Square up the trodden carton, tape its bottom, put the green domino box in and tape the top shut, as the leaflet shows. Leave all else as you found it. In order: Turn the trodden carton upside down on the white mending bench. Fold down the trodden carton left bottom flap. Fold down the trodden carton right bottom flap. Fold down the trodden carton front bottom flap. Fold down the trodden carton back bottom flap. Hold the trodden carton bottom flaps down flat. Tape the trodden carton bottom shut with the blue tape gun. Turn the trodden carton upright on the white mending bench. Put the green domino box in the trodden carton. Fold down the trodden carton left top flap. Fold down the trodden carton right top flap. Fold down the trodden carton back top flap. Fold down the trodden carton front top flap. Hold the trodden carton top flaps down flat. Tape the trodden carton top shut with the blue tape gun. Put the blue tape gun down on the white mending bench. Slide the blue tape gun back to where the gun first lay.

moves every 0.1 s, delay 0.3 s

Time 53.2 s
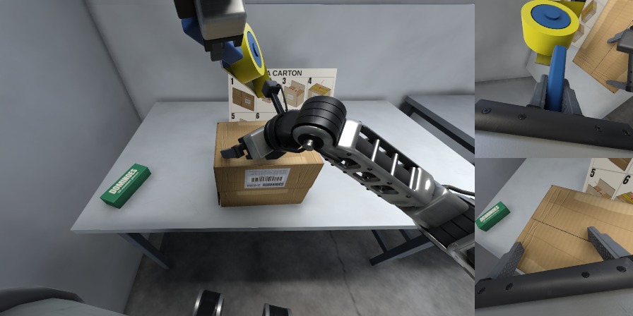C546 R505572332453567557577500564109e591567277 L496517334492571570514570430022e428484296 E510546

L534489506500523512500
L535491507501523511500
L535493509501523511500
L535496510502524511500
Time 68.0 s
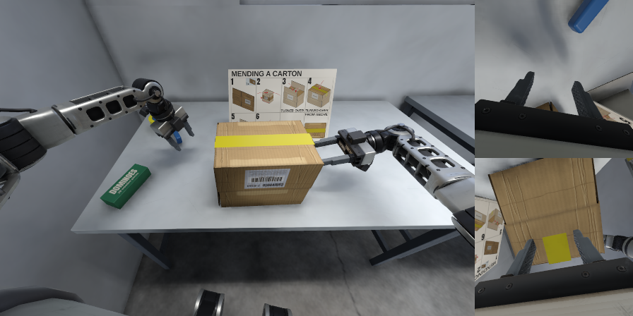C546 R561589340403524496504500400065e601563272 L455603368529595512549475584065e404546299 E510546

L519491476488492478500
L519490476488492477500
L518490477489492477500
L518490477489492477500
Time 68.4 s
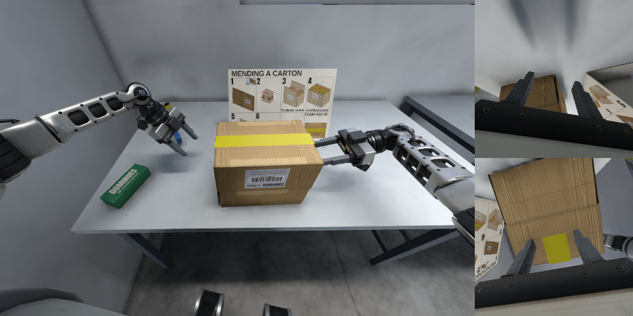C546 R561588340403524496504500400065e601563272 L463599358558582501530477592065e398548293 E510546

L518489476490492477500
L518489476490492477500
L518488476490492477500
L518488476490492477500
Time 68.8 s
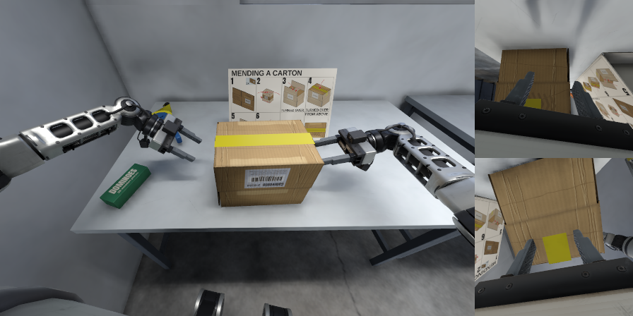C546 R561588340403524496504500400065e601563272 L471594348582558499512485598065e392553285 E510546

L516488477491492479500
L510492486494495486500
L504497495
hold
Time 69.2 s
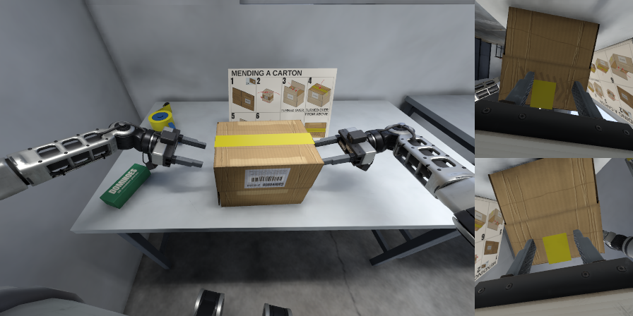C546 R561588340403524496504500400065e601563272 L478590339595532503499496600065e389556279 E510546

hold
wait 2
R490502501500499500500 L511503500500499500500
R480505501 L521505500
R478506500500499500500 L522505499
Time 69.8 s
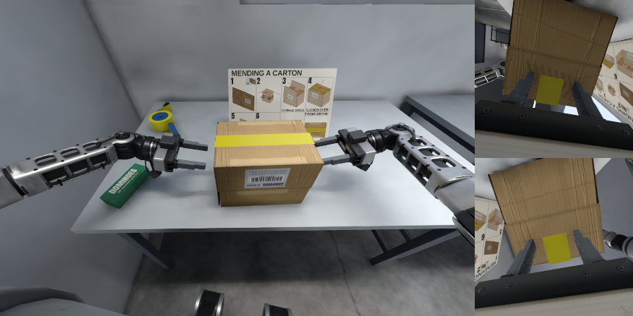C546 R561588340403524496504500400065e601563272 L479588337597524504496500600065e388558276 E510546

R485503500 L515503500
R491497500503500500500 L508498501503500500500
R491491499508499501500 L506492501508499500500
R491481500515499502500 L505481502515500501500
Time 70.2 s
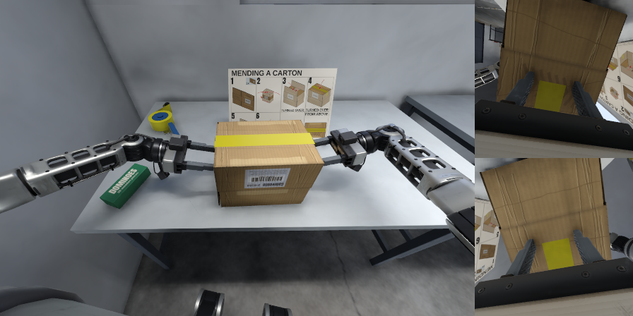C546 R554590340403525495505500400065e600565272 L486590337597524505495500600065e391560278 E510546

R490472500522499502500 L504472503522500500500
R490471500528499503500 L504470503528501499500
R490477499531499504500 L504476502532501498500
R490485500533498505500 L504484503533502498500
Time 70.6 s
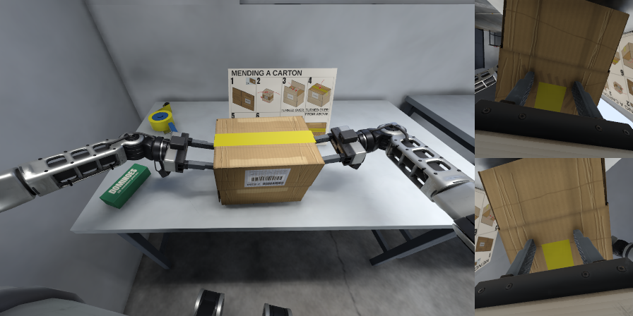C546 R554584341403524500504515401065e604565268 L486585337597524508496485599065e389558277 E510546

R489492500533497505500 L504491503533503497500
R489500500533496505500 L504499502533504496500
R489506499533495505500 L505505501533505496500
R489512498533494505500 L505511501534506496500
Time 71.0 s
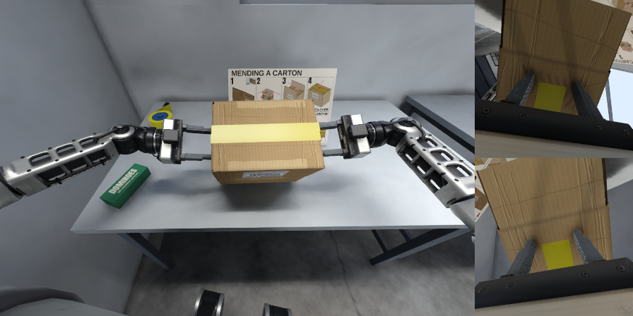C546 R553576341402517509502557418065e605568264 L485576339597517515498443582065e388560274 E510546

R489516498534494504500 L505514501534508496500
R489516498533493503500 L505515500533508497500
R489514498533492502500 L505513500533508498500
R489510498533492501500 L504509499533509499500
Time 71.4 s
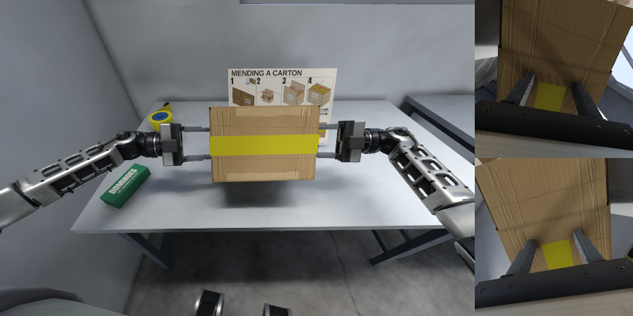C546 R552579341401505509501589454065e600573265 L484580340599506512499411546065e394571272 E510546

R490506498534492500500 L504505499533510500500
R491506497534493499500 L504504498534510500500
R491507496533493497500 L504506497534509501500
R491508495533493496500 L504507496533509502500
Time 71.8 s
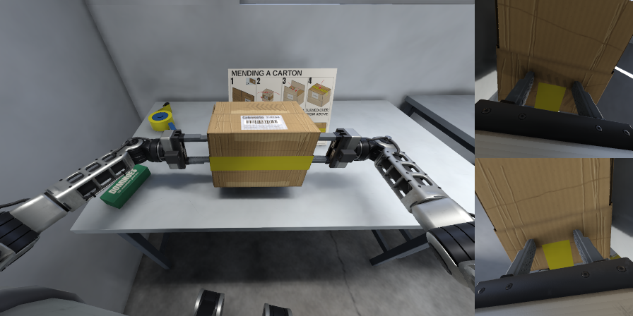C546 R550584340400500500500600500065e593573271 L483585340600501501501400500065e401578274 E510546

R491508495533493495500 L504507496533508503500
R491507495533494495500 L504506496533507504500
R491506495533495495500 L504505495533507504500
R490507494533497494500 L504507495533506504500
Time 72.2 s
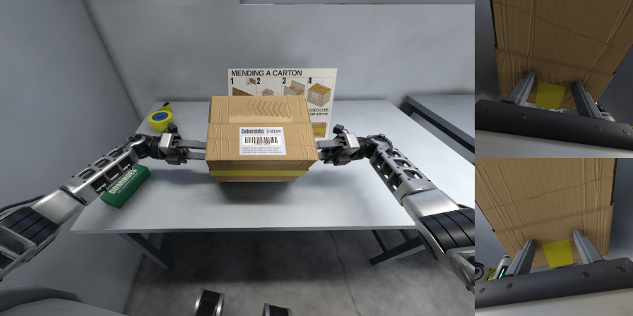C546 R550587339400505492501588547065e592571273 L482588340599505490500412453065e405579277 E510546

R490510494534498494500 L504509495534505503500
R490517494534499495500 L504516494534503503500
R491523494533500496500 L504523493533502502500
R490532494533500496500 L504532493533502501500
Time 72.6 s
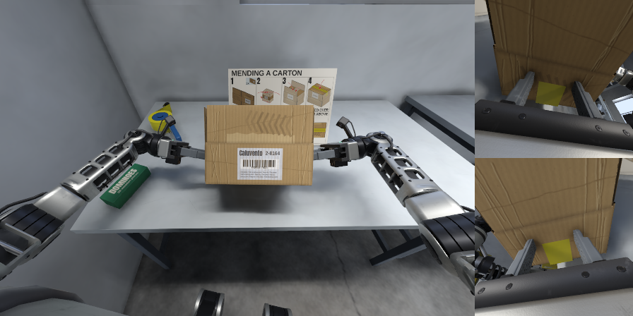C546 R549590336402517492503557582065e595574269 L481590339598516487498443418065e405579277 E510546

R492536494531501497500 L504535494531502500500
R497524496520501499500 L500523496520501500500
R505507498 L494507498
R515496500 L484497500
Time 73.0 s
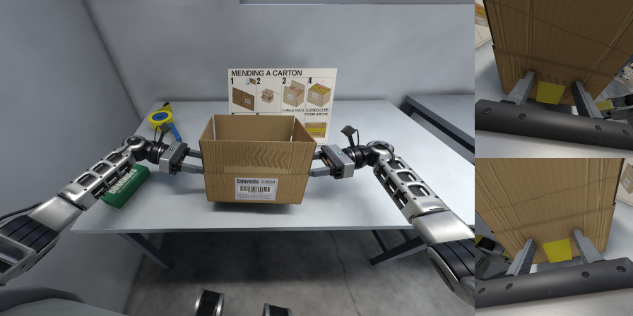C546 R548601334403524501504512599065e596581261 L480601337597524494497488401065e405583271 E510546

R522495500 L478495501
R515496500 L485496500
R506498500
L499500500
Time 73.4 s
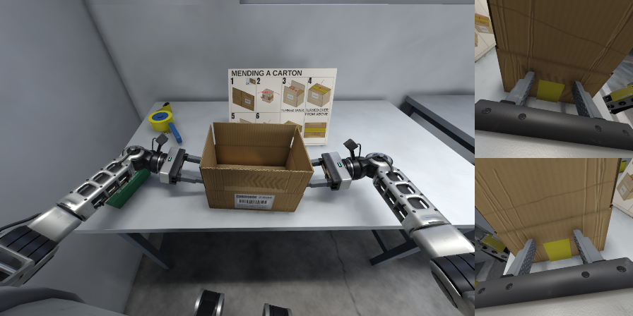C546 R552604333403524504504500600065e597580259 L476604336597524496496500400065e403582269 E510546

hold
R500500500500500499500 L498500500499500501525
R503496499501499496500 L489501499495497508500
R505492499501499493500 L479501497490493515500
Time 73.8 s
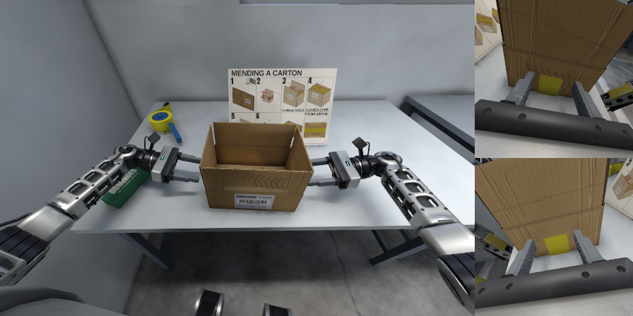C546 R554603333403524504504500600065e598580259 L473603336597524496496500400065e402582269 E510546

R506490499501499492500 L473501496488491519500
R506490499501498492500 L472501496488490519500
R506490500501498492500 L471501497488488519500
R507489500500499492500 L470501496489487518500
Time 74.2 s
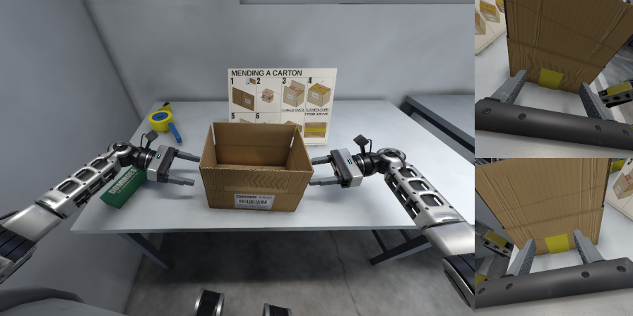C546 R555601332404529504504499600065e600579259 L469604336594535499501492400090e397578267 E510546

R507489499500499492500 L470500496490486518500
R507488499500499492500 L469499497491485517500
R507488499500500492500 L468499497492484517500
R507488500500500492500 L467499497493483516500
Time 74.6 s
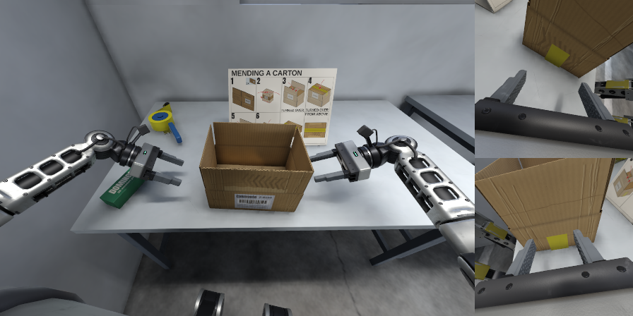C546 R559596332409542502501498600065e604574259 L455604334578562506526477406090e384561263 E510546

R507488500500500492500e504493502 L466499496493482515500
R507488500500500491500 L465498496494481515500
R508487500500501492500 L464498496496480515500
R509486499499502492500 L463497496498480514500
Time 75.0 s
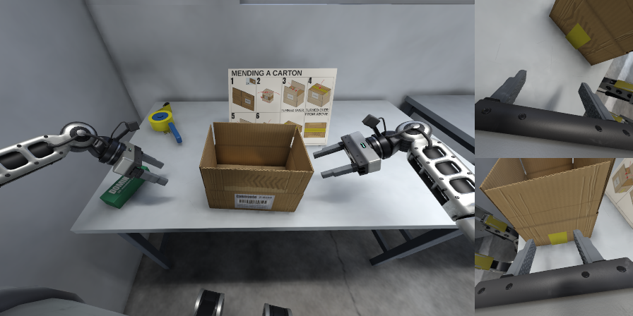C546 R561591332415552501500498600065e607571259 L441604332558580515553477418090e377544260 E510546

R508486500498502492500 L462496495499479512500
R508486500498502492500 L460496495499478511500
R508486500499502492500 L459496495500477510500
R508487500499502493500 L461496495501479509500
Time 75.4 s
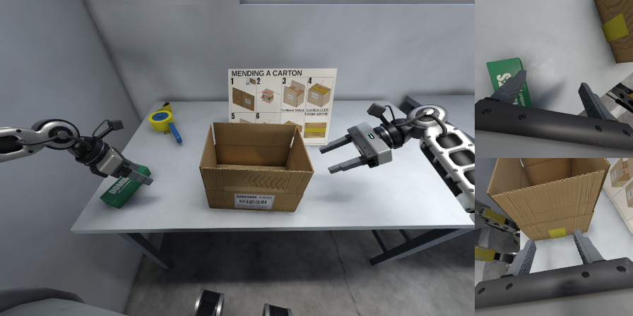C546 R565586332422563503502498600065e610566260 L425603331534591524578487439090e376521258 E510546

R505492500499502496500 L475497497501487506500
R502497500 L491499499501495502500
R500500500500500500500
hold
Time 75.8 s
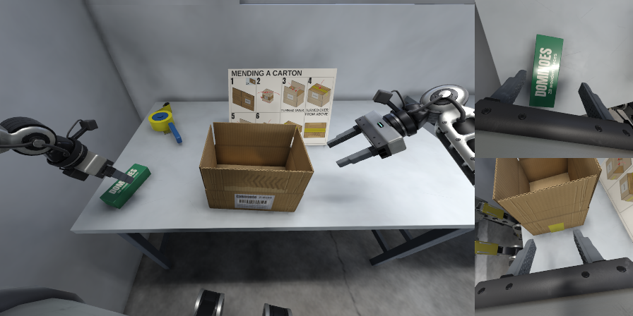C546 R568580332429571504505500600065e612562261 L409601328512594532594499466090e379506257 E510546

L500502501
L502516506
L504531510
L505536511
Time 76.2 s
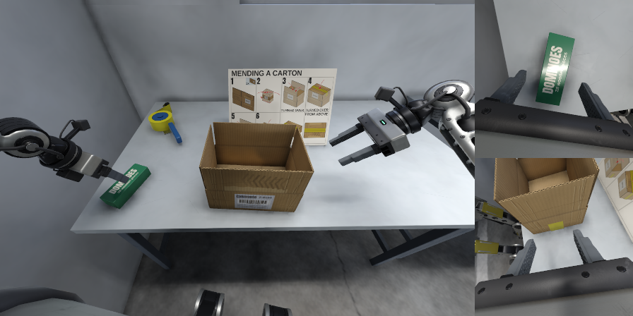C546 R568580332430571504505500600065e612562261 L408601328511594533595500468090e379506257 E510546

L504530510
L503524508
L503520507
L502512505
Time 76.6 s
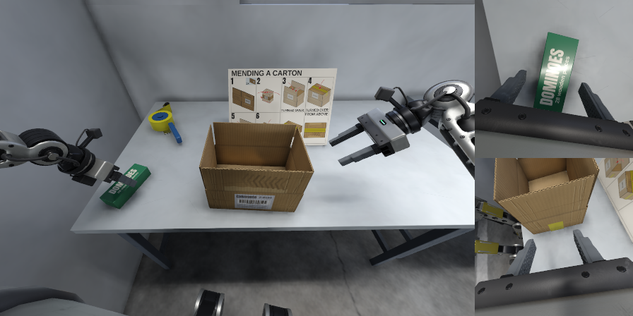C546 R568580332430571504505500600065e612562261 L410613332512594532595500468090e376526259 E510546

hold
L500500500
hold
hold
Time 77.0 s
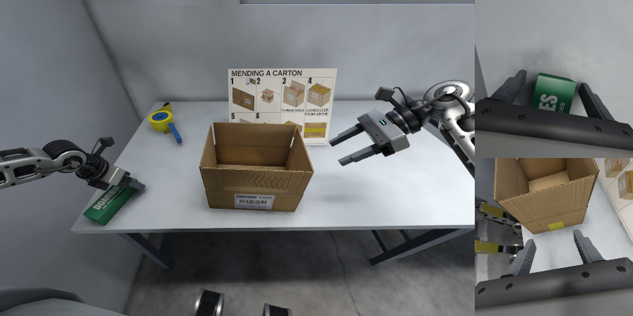C546 R568580332430571504505500600065e612562261 L411620335512594533595500468090e376538258 E510546

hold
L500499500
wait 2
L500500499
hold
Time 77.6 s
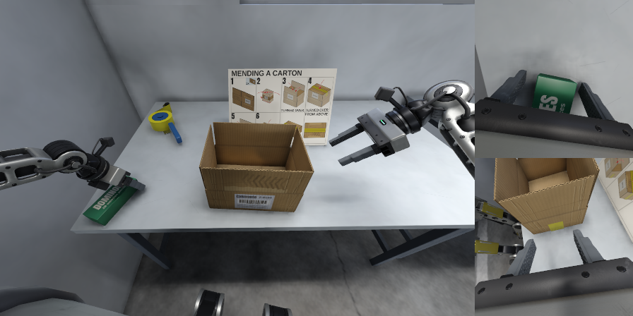C546 R568580332429571504505500600065e612562261 L411619335511594533595500468090e376538258 E510546

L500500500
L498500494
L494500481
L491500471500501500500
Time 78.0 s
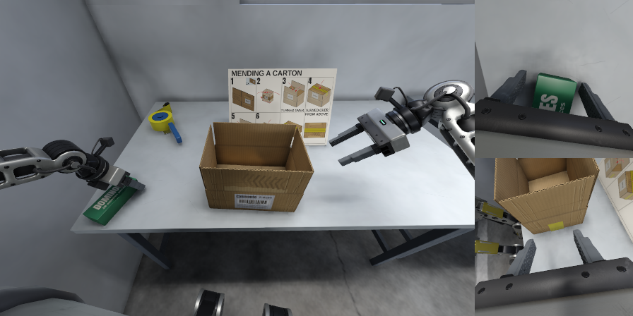C546 R568580332429571504505500600065e612562261 L411619334511594533595500468090e376537258 E510546

L490499469
L492499476
L496500488
hold
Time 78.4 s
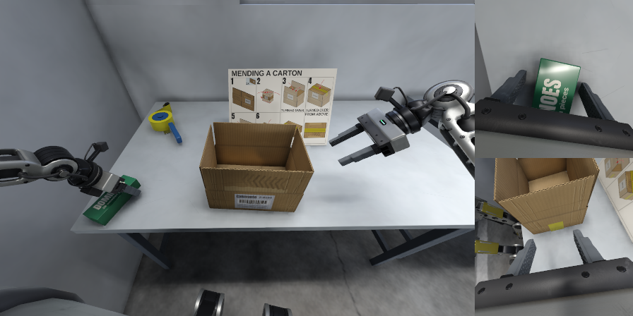C546 R568580332429571504505500600065e612562261 L408620326511594533594500467090e377517261 E510546

hold
hold
L500500500499500500460
L500500500499500500460
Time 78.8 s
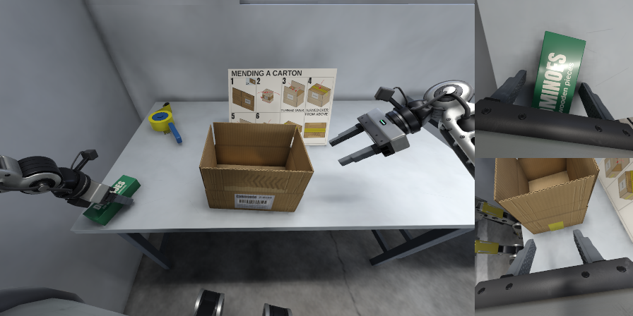C546 R568580332429571504505500600065e612562261 L406619321512594533594500467090e378513261 E510546

L500500500500500500460
hold
hold
hold
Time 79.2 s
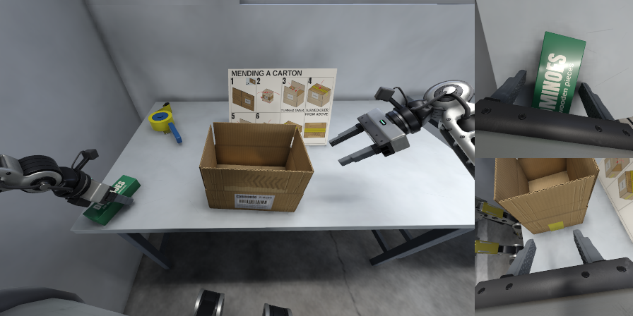C546 R568580332429571504505500600065e612562261 L406619321512594532594500467090e378513261 E510546

L500500500500500501472
hold
hold
hold
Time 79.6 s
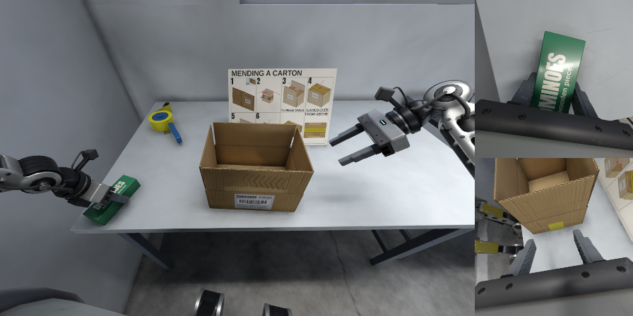C546 R568580332429571504505500600065e612562261 L406619321511594532594500467054e378514261 E510546

L500500500500500500490
hold
L500489500
L500470500
L501455500500500497500e514455493
L502452497500498494500e508466477
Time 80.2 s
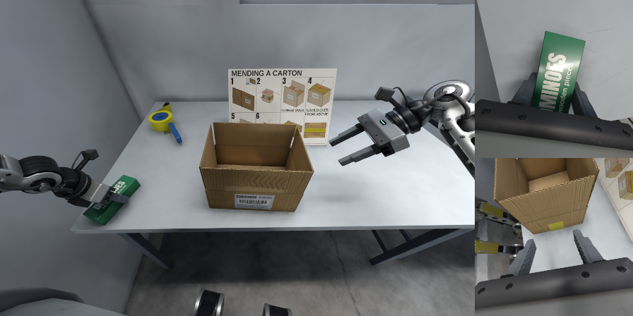C546 R568580332430571504505500600065e612562261 L406619321511594532594500467054e379512261 E510546

L504453497500497491500
L513451497500500487500
L523448497499504483500
L537449498499510482500
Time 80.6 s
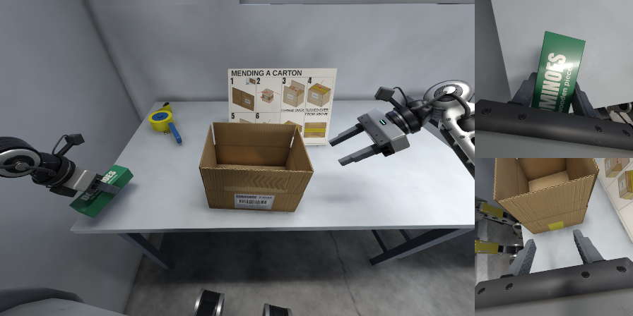C546 R568580332429571504505500600065e612562261 L407601320516593533595495469053e382497253 E510546

L549454501499517483500
L558462503500522486500
L562469505501524489500
L555478505502522493500
